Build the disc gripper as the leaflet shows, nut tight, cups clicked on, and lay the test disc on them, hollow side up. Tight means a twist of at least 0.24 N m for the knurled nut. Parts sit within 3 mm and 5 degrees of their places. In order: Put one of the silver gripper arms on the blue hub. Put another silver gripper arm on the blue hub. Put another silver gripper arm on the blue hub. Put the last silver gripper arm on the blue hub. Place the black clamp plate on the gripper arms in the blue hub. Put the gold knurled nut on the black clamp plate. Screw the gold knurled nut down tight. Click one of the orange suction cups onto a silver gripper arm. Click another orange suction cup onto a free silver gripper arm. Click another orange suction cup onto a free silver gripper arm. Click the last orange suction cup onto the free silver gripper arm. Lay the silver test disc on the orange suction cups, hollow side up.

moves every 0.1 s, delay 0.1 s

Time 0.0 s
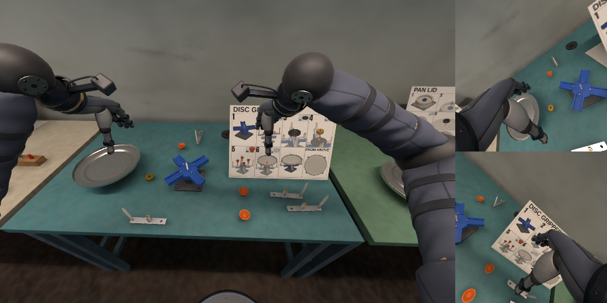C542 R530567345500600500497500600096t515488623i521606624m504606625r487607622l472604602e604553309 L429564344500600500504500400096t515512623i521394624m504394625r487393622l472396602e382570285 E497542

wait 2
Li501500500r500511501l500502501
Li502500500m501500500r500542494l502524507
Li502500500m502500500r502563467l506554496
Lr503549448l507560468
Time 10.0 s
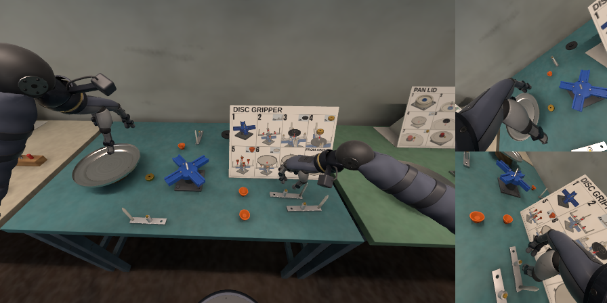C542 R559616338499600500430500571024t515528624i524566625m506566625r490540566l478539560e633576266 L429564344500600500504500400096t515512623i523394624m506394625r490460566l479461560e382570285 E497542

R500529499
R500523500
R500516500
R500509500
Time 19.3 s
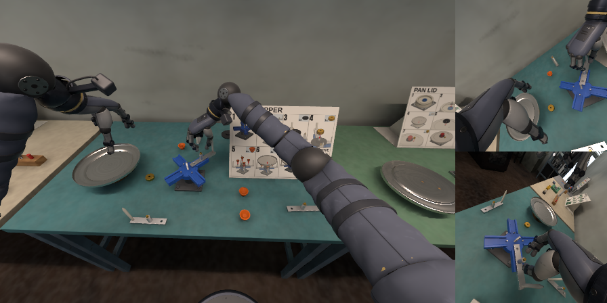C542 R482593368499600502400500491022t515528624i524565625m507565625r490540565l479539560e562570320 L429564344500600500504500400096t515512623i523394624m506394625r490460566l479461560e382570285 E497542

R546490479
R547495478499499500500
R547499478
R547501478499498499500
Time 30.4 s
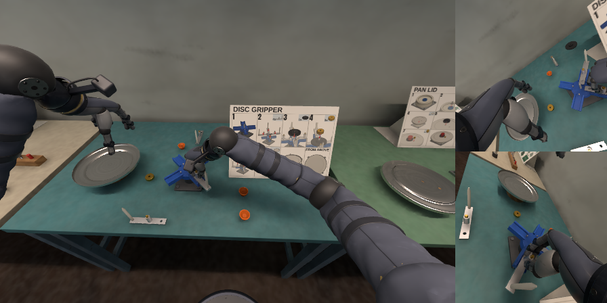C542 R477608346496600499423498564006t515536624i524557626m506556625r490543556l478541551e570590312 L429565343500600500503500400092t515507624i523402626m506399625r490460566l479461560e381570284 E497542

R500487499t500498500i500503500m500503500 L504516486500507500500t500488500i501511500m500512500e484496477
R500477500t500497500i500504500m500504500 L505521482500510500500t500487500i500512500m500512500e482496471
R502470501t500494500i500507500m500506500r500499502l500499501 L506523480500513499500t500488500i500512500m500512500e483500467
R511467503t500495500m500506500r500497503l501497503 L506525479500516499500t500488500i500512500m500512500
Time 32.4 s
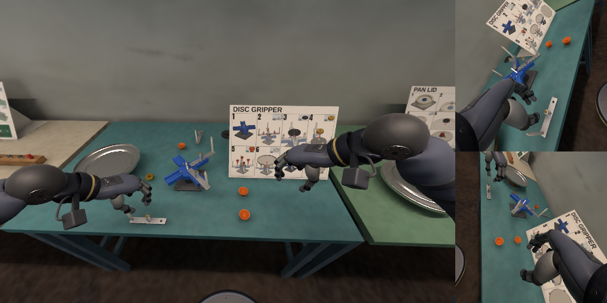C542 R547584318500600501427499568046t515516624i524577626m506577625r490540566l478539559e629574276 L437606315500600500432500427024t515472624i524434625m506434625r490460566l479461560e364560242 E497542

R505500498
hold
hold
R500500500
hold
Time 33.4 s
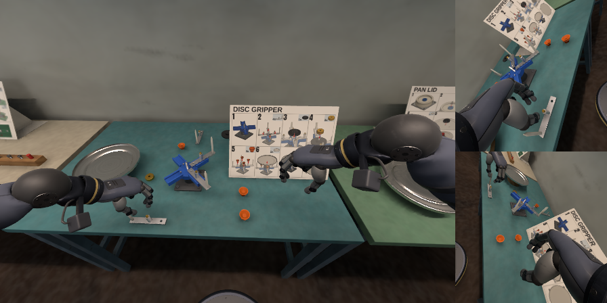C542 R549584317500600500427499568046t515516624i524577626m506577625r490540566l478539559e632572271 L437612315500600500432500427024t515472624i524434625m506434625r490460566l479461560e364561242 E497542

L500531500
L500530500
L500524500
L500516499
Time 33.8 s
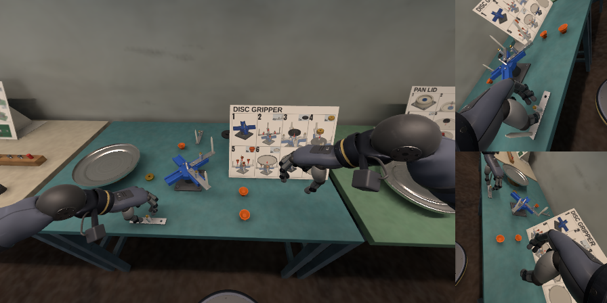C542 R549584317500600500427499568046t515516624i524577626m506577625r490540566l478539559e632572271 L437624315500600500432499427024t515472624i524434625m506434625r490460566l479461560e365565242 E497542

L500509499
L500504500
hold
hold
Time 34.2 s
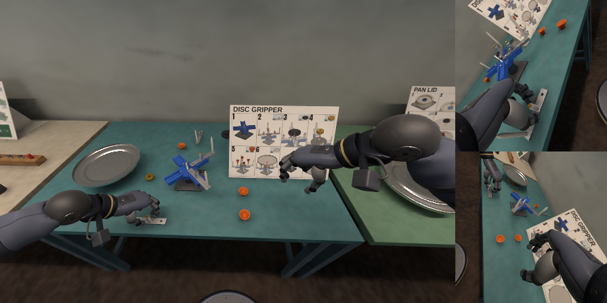C542 R549584317500600500427499568046t515516624i524577626m506577625r490540566l478539559e632572271 L437627315500600500432500427024t515472624i524434625m506434625r490460566l479461560e365566242 E497542

Lt500495500i500504500m500504500
Li500505500m500505500
Lt500495500i500505500m500505500
Lt500496500i500505500m500505500
Lt500496500i500505500m500505500
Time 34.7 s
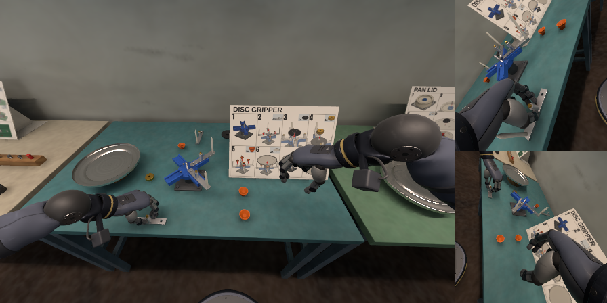C542 R549584317500600500427499568046t515516624i524577626m506577625r490540566l478539559e632572271 L437627315500600500432500427014t515468624i524438626m506438625r490460566l479461560e365566242 E497542

Lt500496500i500506500m500505500
Lt500501500i500506500m500505500
Lt500498499i500502499m500501499
Lt501492497i499502498m500502498r500500498l500500499
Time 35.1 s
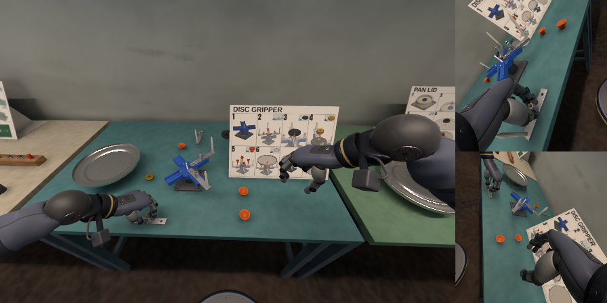C542 R549584317500600500427499568046t515516624i524577626m506577625r490540566l478539559e632572271 L437627315500600500432500427008t515466625i524443626m506443626r490460566l479461560e365566242 E497542

Lt501486496i499503498m500502498r500500497l501500497
Li499505498m500504498r500500497
Lr500500497l501500497
Lt501490497i498507498m500505498r500500497
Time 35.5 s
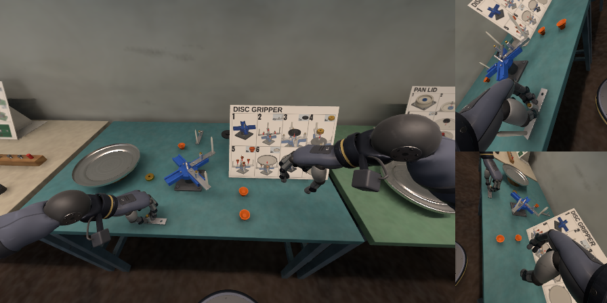C542 R549584317500600500427500568046t515516624i524577626m506577625r490540566l478539559e632572271 L437627315500600500432500427006t515463624i524443625m506443625r490460563l479460557e365566242 E497542

Lr500500497l500500498
Lr500500497l500500498
L500498500
L500496500r500499497l500499498
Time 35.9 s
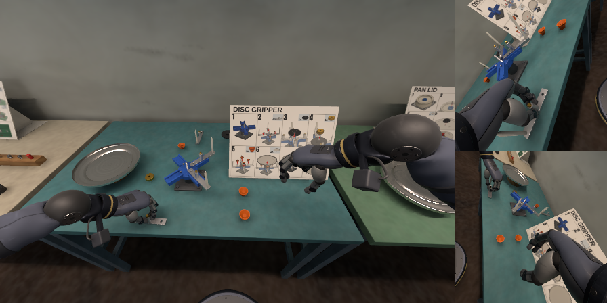C542 R549584317500600500427499568046t515516624i524577626m506577625r490540566l478539559e632572271 L437627315500600500432500427005t515464624i524443626m507443625r490460560l479460554e365566242 E497542

L500491500
L500487500
L501482500r500499499l500499498
L501481500
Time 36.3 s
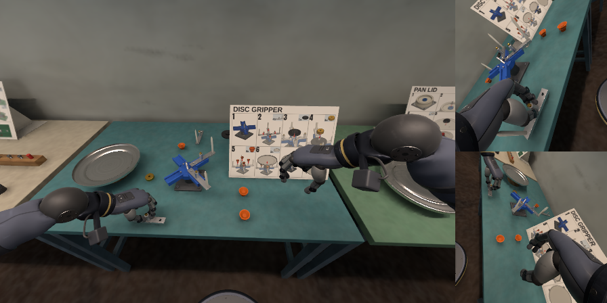C542 R549584317500600500427499568046t515516624i524577626m506577625r490540566l478539559e632572271 L437622315500600500432500427005t515464624i524443626m507443625r490459557l478459552e364564242 E497542

L500487500
L500493500r499499499
hold
hold
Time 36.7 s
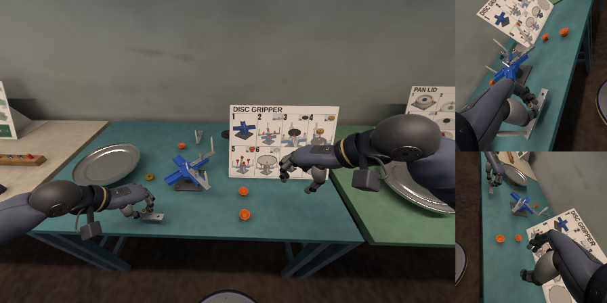C542 R549584317500600500427499568046t515516624i524577626m506577625r490540566l478539559e632572271 L437618315500600500432500427005t515464624i524443626m507443625r490458556l478459551e364563242 E497542

hold
L501493501500501499500
L501486505500502499500
L503481514500505500500
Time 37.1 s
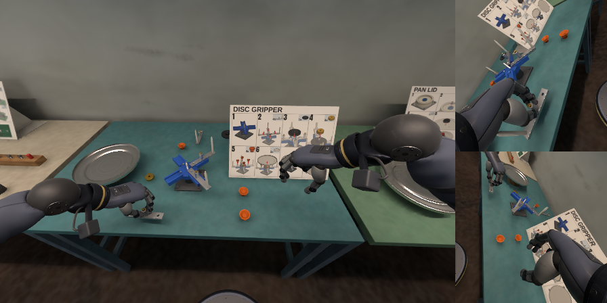C542 R549584317500600500427499568046t515516624i524577626m506577625r490540566l478539559e632572271 L438615315500600500431500428005t515464624i524443626m507443625r490458556l478458551e364563242 E497542

L505478523500508500500
L506476534501512500500
L507476543501515500500
L508478547500518500500
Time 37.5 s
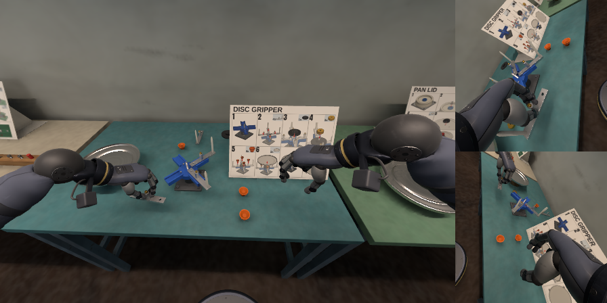C542 R549584317500600501427499568046t515516624i524577626m506577625r490540566l478539559e632572271 L440604330501600501419501441005t515464624i524443626m507443625r490458556l478458551e371577258 E497542

L508481548501519500500
L508484549501520500500
L508487549501520500500
L511491549501519500500
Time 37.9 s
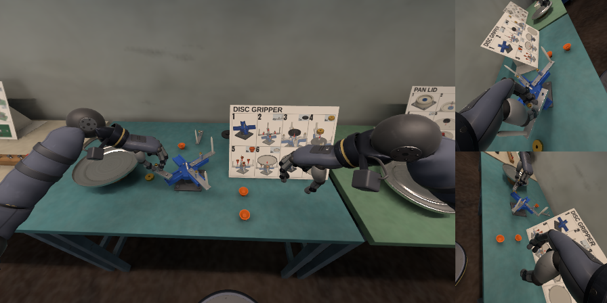C542 R549584317500600501427500568046t515516624i524577626m506577625r490540566l478539559e632572271 L444597351501600501405501468005t515464624i524443626m507443625r490458556l478458551e385581283 E497542

L513496548501517500500
L515504540501513500500
L515511530502509500500
L511514518502506500500
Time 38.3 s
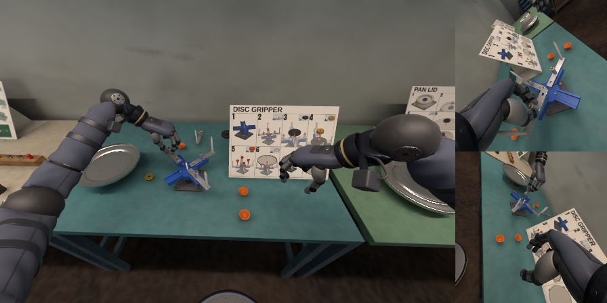C542 R549584317500600500427500568046t515516624i524577626m506577625r490540566l478539559e632572271 L451599369502600501401502489005t515464624i524443626m507443625r490458556l478458551e401578300 E497542

L506513508501503500500
L502509502
L501505500
L500502500
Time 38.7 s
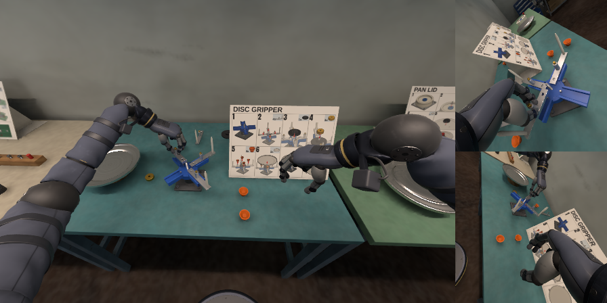C542 R549584317500600500427499568046t515516624i524577626m506577625r490540566l478539559e632572271 L453603371502600501400502492005t515464624i524443626m507443625r490458556l478458551e404579302 E497542

hold
hold
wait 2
L500504500500500501500
L500508500
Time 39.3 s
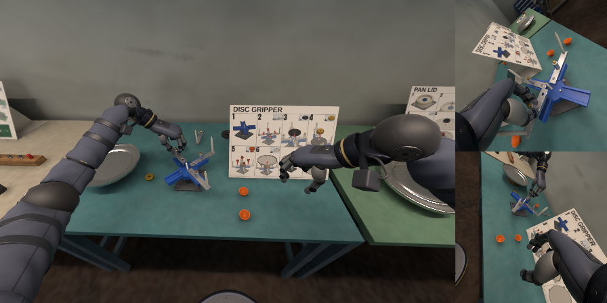C542 R549584317500600500427499568046t515516624i524577626m506577625r490540566l478539559e632572271 L453603371502600502400502491005t515464624i524443626m507443625r490458556l478458551e404579301 E497542

L500509499
L500507500
L500505500e497499498
L500504500t502490497r500499500e497498498
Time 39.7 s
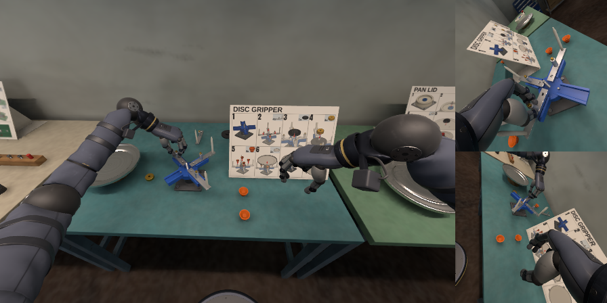C542 R549584317500600500427500568046t515516624i524577626m506577625r490540566l478539559e632572271 L453607371501600502400501492005t515464624i524443626m507443625r490458556l478458551e403580301 E497542

L499503500e499500499
Le500501499
L500501500
hold
hold
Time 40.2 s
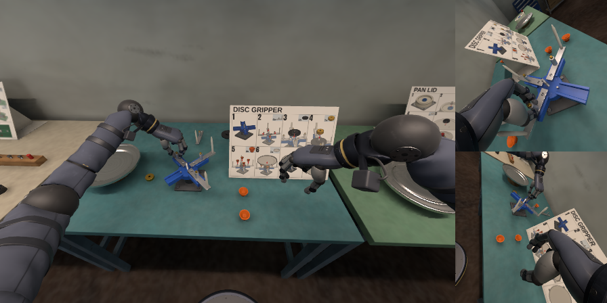C542 R549584317500600501427499568046t515516624i524577626m506577625r490540566l478539559e632572271 L452608371501600502400501492005t515464624i524443626m507444625r490457556l478458551e403581301 E497542

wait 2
Lt501495499i499503499m500502499
Lt501500500i500500501m500501500
Lt500501500i500498500m500498500
Lt500502500i500497500m500497500
Lt500503500i500496499m500496500
Lt500507500i500493500m500493500r500501502l500501501
Lt500505500i500494500r500501504l501502505
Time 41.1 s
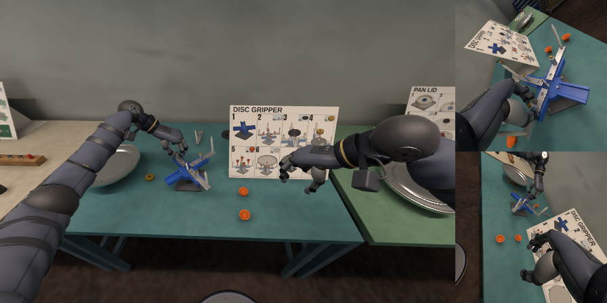C542 R549584317500600500427500568046t515516624i524577626m506577625r490540566l478539559e632572271 L453609371501600502400501492012t515467624i524440626m507440625r490457556l478458551e403581300 E497542

Li500497500l500501504
Lr500501506
Ll501501504
L500497500r500501504l501501504
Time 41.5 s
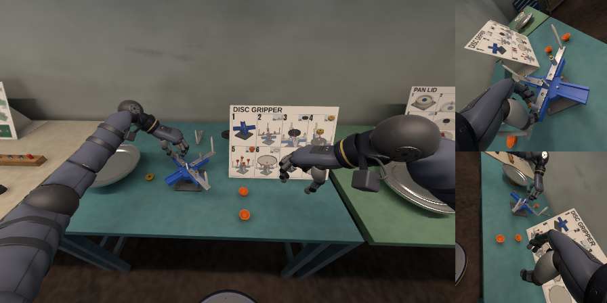C542 R549584317500600500427499568046t515516624i524577626m506577625r490540566l478539559e632572271 L453609371501600502400501492022t515472624i524435626m507435625r490459562l478460555e403581301 E497542

L500491500r500500502l501501504
L500482500r500500502
L500473499l500500501
L498466499500497500500
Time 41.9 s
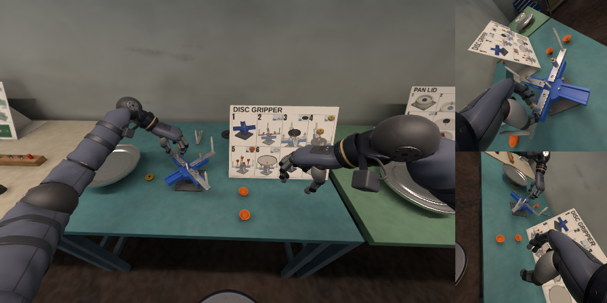C542 R549584317500600500427499568046t515516624i524577626m506577625r490540566l478539559e632572271 L452603371501600502400501491022t515472624i524435626m507435625r490459566l479461560e403578302 E497542

L494463500500493500500
L487461501500487500500t500501500i500499500m500499500
L481458501499481501500
L477456501499477501500
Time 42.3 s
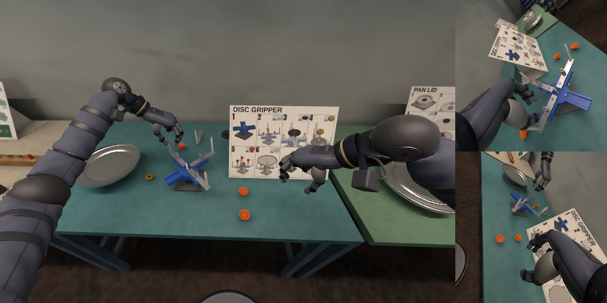C542 R549584317500600500427499568046t515516624i524577626m506577625r490540566l478539559e632572271 L450589371501600502402501480022t515472624i524434626m507435625r490459566l479461560e401573302 E497542

L476457500499475500500
L475458501499474500500
L473458501500475500500
L475461501500478500500
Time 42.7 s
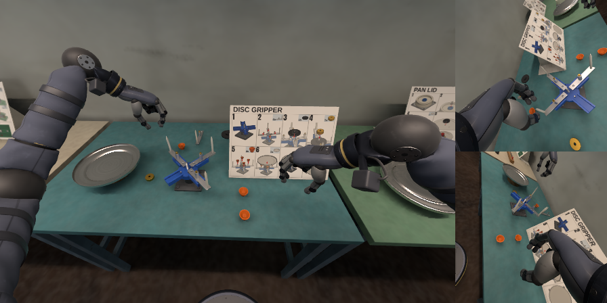C542 R549584317500600500427499568046t515516624i524577626m506577625r490540566l478539559e632572271 L438567372500600501419500442024t515473624i524434626m507434625r490459566l479461560e393562299 E497542

L479466501499483500500
L483474501499488500500
L488482501500493500500
L493489500500497501500
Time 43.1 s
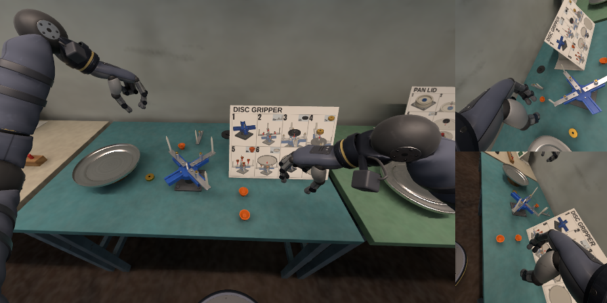C542 R549584317500600500427499568046t515516624i524577626m506577625r490540566l478539559e632572271 L429555373500600500434500425024t515473624i524434626m507434625r490459566l479461560e392556299 E497542

L496494500
hold
hold
L500500500
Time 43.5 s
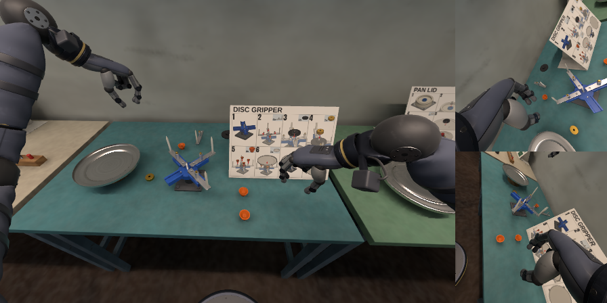C542 R549584317500600500427499568046t515516624i524577626m506577625r490540566l478539559e632572271 L427551373500600500436500423024t515473624i524434626m507434625r490459566l479461560e392554299 E497542

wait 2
R500498500 L500497500e497495497
R500491500e499492502 L500491500e497489498
R500483500e499486503 L500483499e500485500
R500478499e498483504 L501478499e502482501
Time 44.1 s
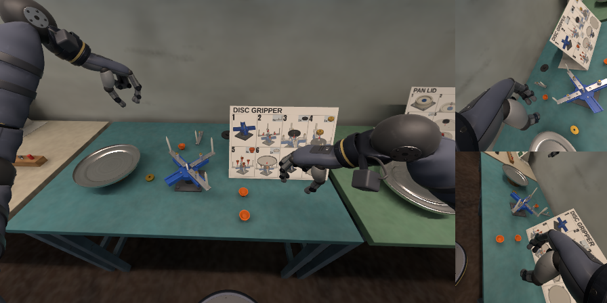C542 R549583317500600500427500568046t515516624i524577626m506577625r490540566l478539559e632571272 L427551373500600500436500423024t515473624i524434626m507434625r490459566l479461560e392551298 E497542

R500481499e499483502 L500480500e501482501
R500485500e499485500 L500485500e499486500
R500491500e501486496 L500492500e497490498
Re501492496
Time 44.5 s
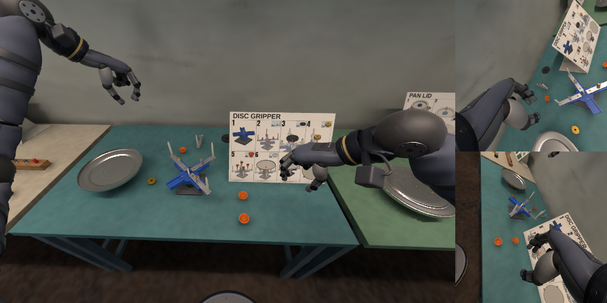C542 R549582317500600501427499568046t515516624i524577626m506577625r490540566l478539559e632572272 L427550373500600500436500423024t515473624i524434626m507434625r490459566l479461560e392552298 E497542

hold
hold
hold
hold
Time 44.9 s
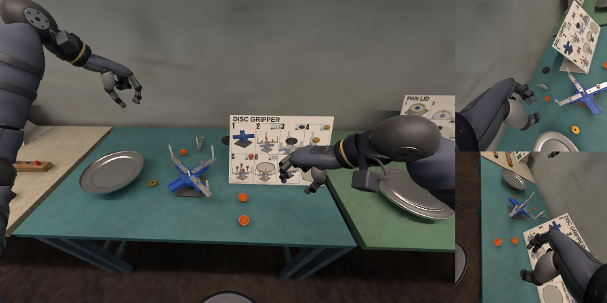C542 R549584317500600500427500568046t515516624i524577626m506577625r490540566l478539559e632573271 L427552373500600500436500423024t515473624i524434626m507434625r490459566l479461560e392553298 E497542

R500500500 B500500497
B500500489
B500500479
R502500500 B500500469
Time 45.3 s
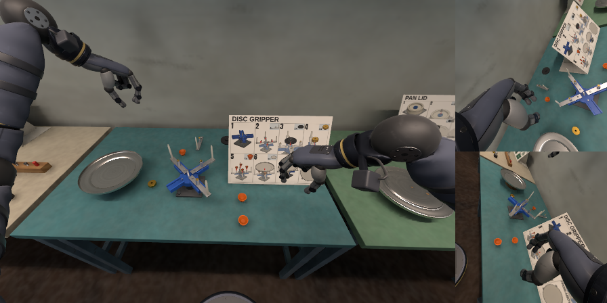C542 R549584317500600500427500568046t515516624i524577626m506577625r490540566l478539559e632573271 L427551373500600500436500423024t515473624i524434626m507434625r490459566l479461560e392553298 E497542

L503499500 B500500460
B500500452
B500500445
L500500500 B500500439
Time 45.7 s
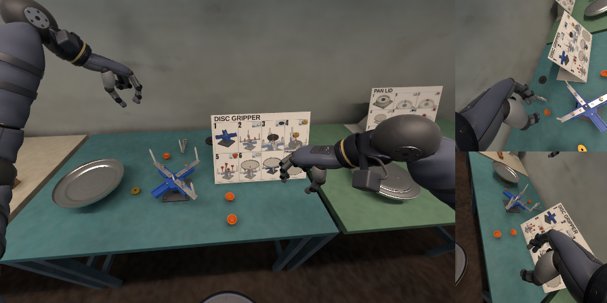C542 R549584317500600500427500568046t515516624i524577626m506577625r490540566l478539559e633572268 L428551373500600500436500423024t515473624i524434626m507434625r490459566l479461560e394553301 E497542

L501500501 B500500433
R501500499 B500500427
B500500424
B500500422
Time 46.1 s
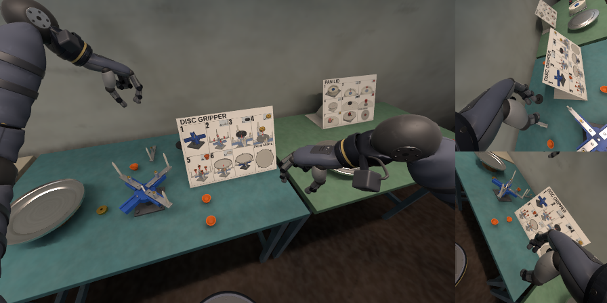C542 R550584317500600500427500568046t515516624i524577626m506577625r490540566l478539559e632572271 L428551373500600500436500423024t515473624i524434626m507434625r490459566l479461560e392553298 E497542

B500500421
B500500420
B500500421
B500500424
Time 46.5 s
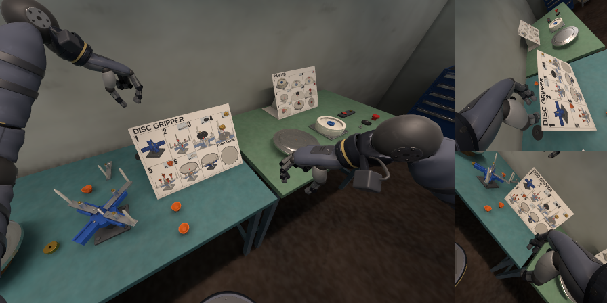C542 R550584317500600500427499568046t515516624i524577626m506577625r490540566l478539559e634572267 L428551373500600500436500423024t515473624i524434626m507434625r490459566l479461560e395553302 E497542

B500500428
B500500433
B500500438
B500500445
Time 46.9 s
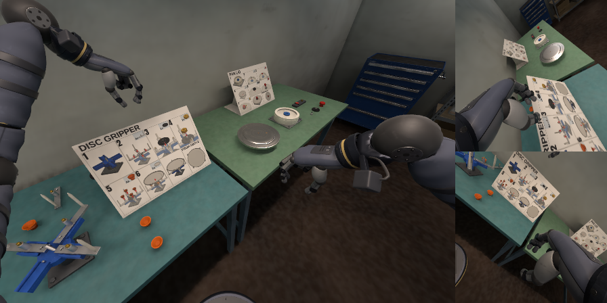C542 R550584317500600500427499568046t515516624i524577626m506577625r490540566l478539559e633572268 L428551373499600500436499423024t515473624i524434626m507434625r490459566l479461560e394553301 E497542

L499500499 B500500453
B500500462
L498500499 B500500470
R498499500 B500500479
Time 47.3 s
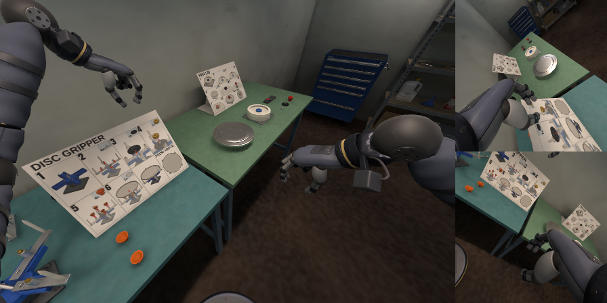C542 R549584317500600500427499568046t515516624i524577626m506577625r490540566l478539559e632572271 L428551373499600500436499423024t515473624i524434626m507434625r490459566l479461560e392553298 E497542

B500500489
L498500499 B503500497
R499500500 B513500501
B526500501
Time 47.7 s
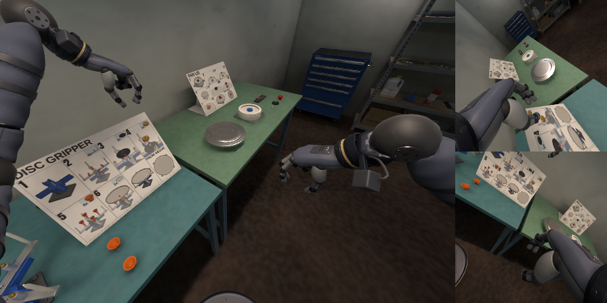C542 R549584317500600501427499568046t515516624i524577626m506577625r490540566l478539559e632573272 L427551373499600500436500423024t515473624i524434626m507434625r490459566l479461560e392553299 E497542

B538500501
B548500500
B556500500
B561500500
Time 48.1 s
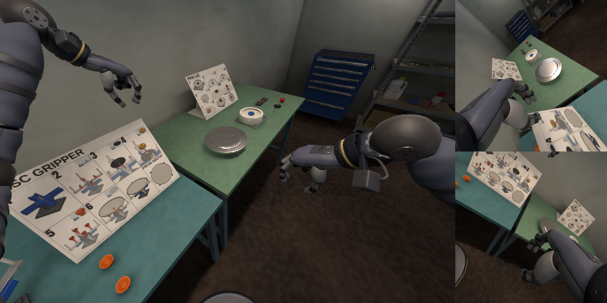C542 R549584317500600501427499568046t515516624i524577626m506577625r490540566l478539559e632573272 L427551372500600500436500423024t515473624i524434626m507434625r490459566l479461560e392553298 E497542

B561500500
B558500500
B553500500
B544500500
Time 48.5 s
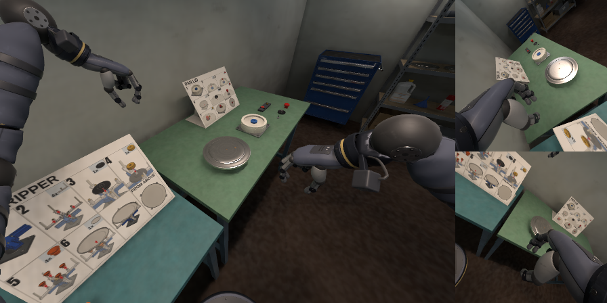C542 R549584317500600500427500568046t515516624i524577626m506577625r490540566l478539559e632573271 L427552372500600500436500423024t515473624i524434626m507434625r490459566l479461560e392553298 E497542

B533500500
B520500500
B507500501
B500500507
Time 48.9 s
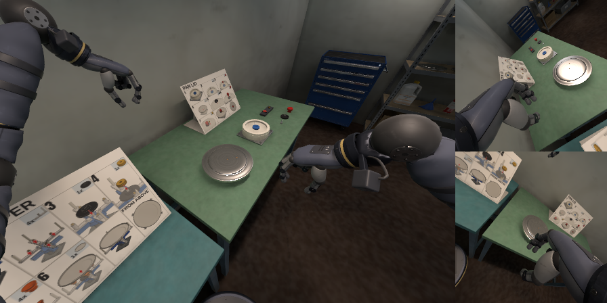C543 R549584317500600500427500568046t515516624i524577626m506577625r490540566l478539559e632572270 L427552372500600499436499423024t515473624i524434626m507434625r490459566l479461560e392553297 E497542

B499500518
B499500530
R498501503 B500500540
L497502502 B500500549
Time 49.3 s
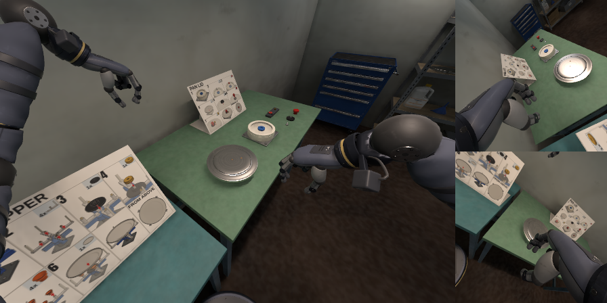C542 R549584317500600501427499568046t515516624i524577626m506577625r490540566l478539559e631573274 L427551372499600500436500423024t515473624i524434626m507434625r490459566l479461560e390553296 E497542

B500500558
R499499498 L499499497 B500500565
B500500570
B500500574
